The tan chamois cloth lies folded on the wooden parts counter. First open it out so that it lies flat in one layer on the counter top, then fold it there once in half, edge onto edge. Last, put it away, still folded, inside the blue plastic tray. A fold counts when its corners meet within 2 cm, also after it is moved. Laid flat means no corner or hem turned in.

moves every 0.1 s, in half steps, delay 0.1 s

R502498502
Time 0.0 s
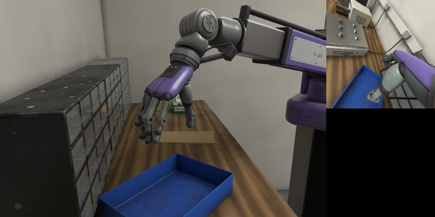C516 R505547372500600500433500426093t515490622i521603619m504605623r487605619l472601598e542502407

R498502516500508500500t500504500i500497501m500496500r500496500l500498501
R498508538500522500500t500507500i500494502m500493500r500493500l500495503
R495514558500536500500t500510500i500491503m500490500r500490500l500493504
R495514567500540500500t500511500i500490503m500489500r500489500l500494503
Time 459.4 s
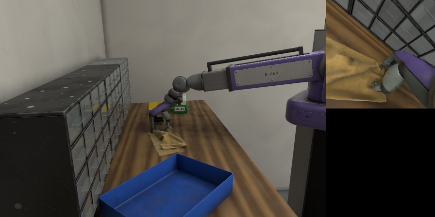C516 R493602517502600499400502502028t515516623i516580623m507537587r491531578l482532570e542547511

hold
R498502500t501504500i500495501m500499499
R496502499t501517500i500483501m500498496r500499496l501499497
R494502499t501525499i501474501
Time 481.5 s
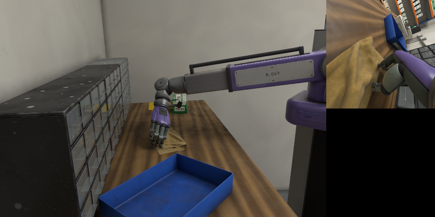C516 R493601484467594492521500402048t515516622i521579623m504579623r488580619l473581606e524549507

R504504499
R502504500
hold
Ri501501500
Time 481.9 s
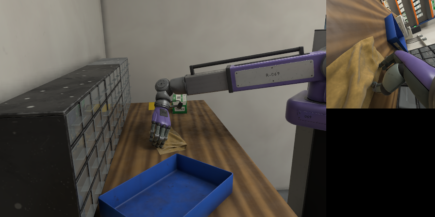C516 R493602484467594492521499402048t515516622i520579623m504579623r488580619l473581606e524550507

hold
hold
R500502500496500499500
R500504500494500499500i502501501
R500504500494500499500
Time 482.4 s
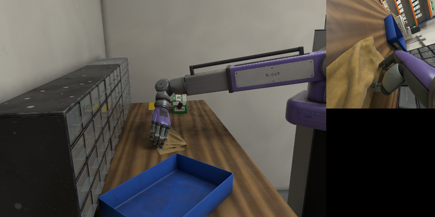C516 R493602484467594491521498402048t515516622i520579623m504579623r488580619l473581606e524550508

R500504500
Rt502501501i500503500r500499500l500499500
Rt502506500i499501500m500498500r500496500l500496501
Rt502511499i499497500m500497500
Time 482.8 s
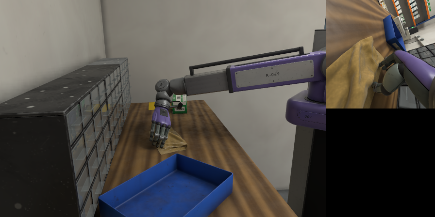C516 R494602484467594489521496402048t514516622i522580624m504579623r488580619l473581607e524551509

R499504496t502509499i499497500m500498500r500499500l500499500
R498504491500504500500t502499500i500503500m500505500r500506500l500506499
R498504491500506500500t502486501i500509499m500512500r500513500l500511497
R498504491500508500500t501483501i500512499m500513500r500513500l500511497
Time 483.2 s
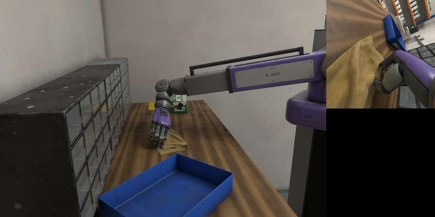C516 R493602484467594490520496402044t514521621i521580624m504579623r488580619l472581607e524551508

R497504493500508500500t501481501i500510499r500509500l500508497
R497504493502508500500t502482500i500505499
R497504495500506500500t503484500i500501500
R499504496500506500500t505487499
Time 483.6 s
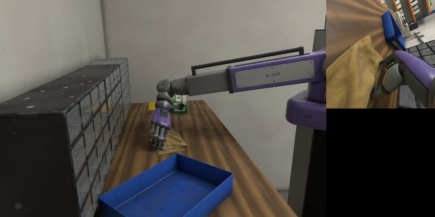C516 R493602482467594493515498401070t512506622i521591622m504590623r488591620l472591604e526550506

R499502496500506500500
R499502494t504494500i500496501r500499500
Rt503508502i500493501m500498500r500496500l500497501
R501502496t502518501i500490501m500495500r500493500l500494502
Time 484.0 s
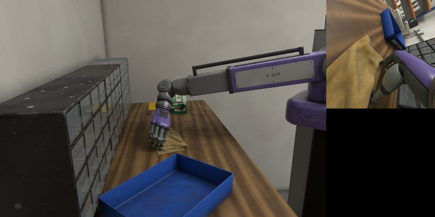C516 R493603482466594494512498401078t514497621i521589623m504590623r488591620l472591603e527550505

Rt502527500i500488501m500493500
Rt503523499
Rt503513500i500494500m500496500r500496500l500496501
Rt502501500i500498499r500495500l500495501
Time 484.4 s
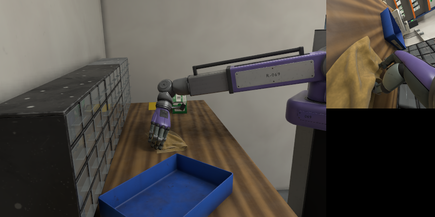C516 R493602481466594494512498401048t514518621i520579624m504584623r488584620l472585605e527550505

Rt502496500r500495500l500495501
R498504498m500498500r500495500l500495501
Rt502497501i501497500m500496500r500493500l500494501
Rt501496501l500494501
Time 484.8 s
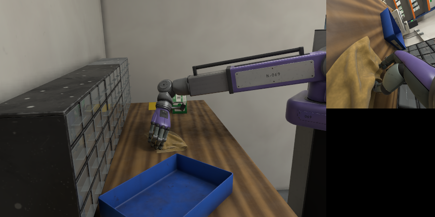C516 R493602481466594494512498401047t514518621i520577623m504582623r488578620l472579607e527550505

Rm500497500r500495500
Ri500497500m500497500r500496500l500497501
Rt501497501l500497500
Rr500498500
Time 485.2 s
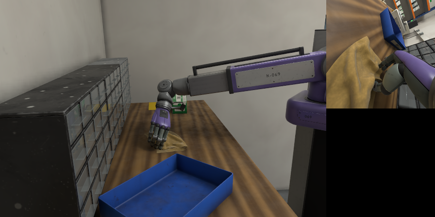C516 R493602481466594494512498401044t514518621i521576623m504578623r488572620l472574608e527550505

Rt501498500m500499500r500498500
Ri500497500m500498500r500498500l500498500
Rt501499500r500498500
hold
Rt501499501
Ri501496500m500499500r500499500l500499500
Rt501500501
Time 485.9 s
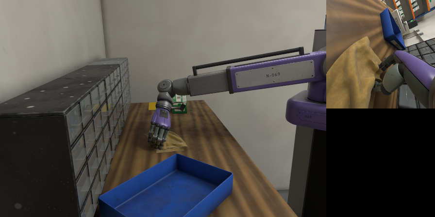C516 R493602481466594494512497401042t514518622i520575623m504575623r488568620l472570608e527550505

Ri501496500m500498500r500498500l500498500
Rt501500500i500496500
R498502500t501501500i500496500m500498500r500498500l500498500
Ri500495500r500498500
Rt501502500m500498500l500498500
hold
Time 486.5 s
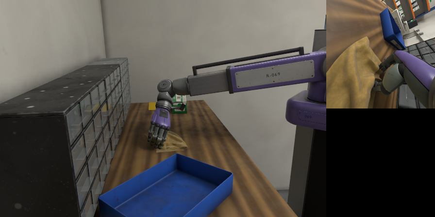C516 R493602481466594494512497401038t514518622i521572624m504572623r488565620l472568608e527550505

hold
R500500500t501503500i500496499m500499500r500498500l501498500
hold
hold
Rm500499500
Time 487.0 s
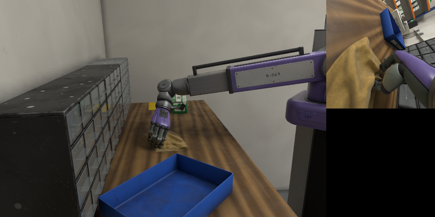C516 R493602481466594494512498401034t515520622i521567623m504570623r488563620l473565608e527550505

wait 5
R500502500498496500500t500498501i500504501m500504501r500505501l499504500
R500504500498492500500t500486502i501519501m500518502r499517503l499515499
R502504498498492500500t500474501i501531498m500529501r500529503l497527496
R501504496500492500500i500530496m500526501r500530501l497530492
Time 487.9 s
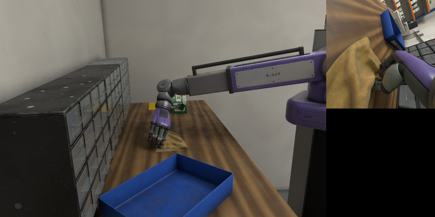C516 R493602481467594492514497401039t515520622i521572624m504574624r488568621l472569608e526550505

R501506494500492500500t503475498i500521495m500520498r501523498l500521493
R501504494500492500500t504478495r500515497l502512495
R503504495500494500500t505483496i500504499r500510497l502506497
R504502493500494500500t505488497
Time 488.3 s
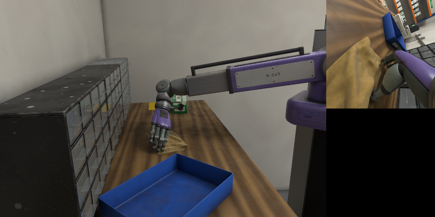C516 R494603480467594491519498402093t513492622i521603619m504603623r488600621l471599600e525550504

R504500493500494500500
R504498493t502499500
R504500493502496500500t501502501
R506500493502496500500t500505501
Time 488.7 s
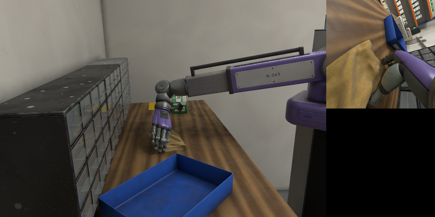C516 R494603479467594490523498403093t517480619i521604619m504605623r488606619l472602598e525551504

R506500493502496500500t499506502
R504498493500496500500t499507502
R504500493t499506501
R504500493500496500500t499506501
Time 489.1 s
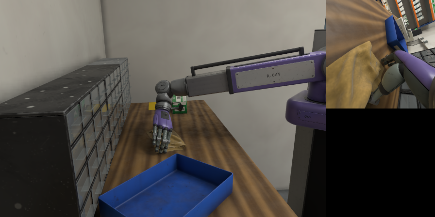C516 R495603478467594491525499403093t516484620i521604619m504605623r488606619l472602598e525550502

R504500493t500505501
R504500493502498500500
R504500493502498500500t501503501
R504500493
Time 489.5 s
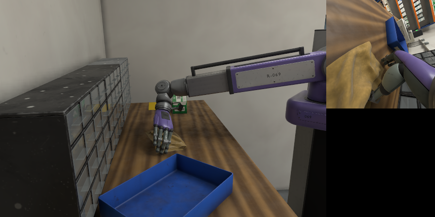C516 R495603477467594491527500404093t515490622i521604619m504605623r488606619l472602598e525550501

R504496493
R504492493
R503486495
R501478494t500499500
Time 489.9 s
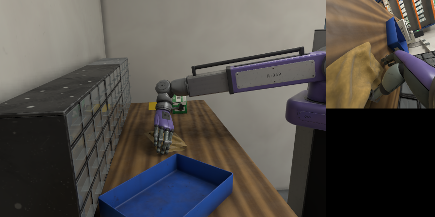C516 R496602475467594491528501404093t515492622i521604619m504605623r488606619l472602598e525549499

R501470496t500498500
R500466498
R502476500
hold
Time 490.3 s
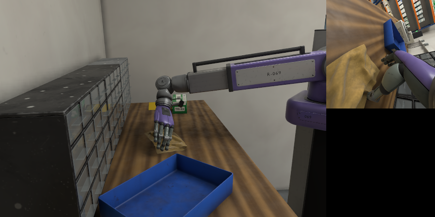C516 R496598474467594491528501404093t515491622i521604619m504605623r488606619l472602598e526545499

hold
hold
R500496500499514496500t500503500i500497501m500497500r500496500l500498501
R502494502499528494500t500507500i500494502m500493500r500492500l500495503
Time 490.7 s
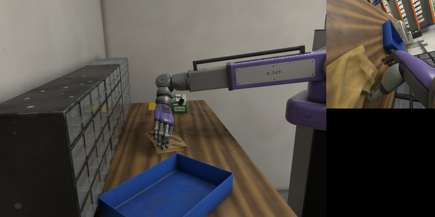C516 R496596474467594491527500404093t515490622i521604619m504605623r488606619l472602598e526544499

R502494502500538490500t500510500i500491503m500490500r500490500l500493504
R502494500500538490500t500511500i500490503m500489500r500489500l501493503
R502494500500538490500t500510500i500490502m500489500r500489500l501493503
R502494502500538492500t500511500i500489502m500489500r500489500l501493503
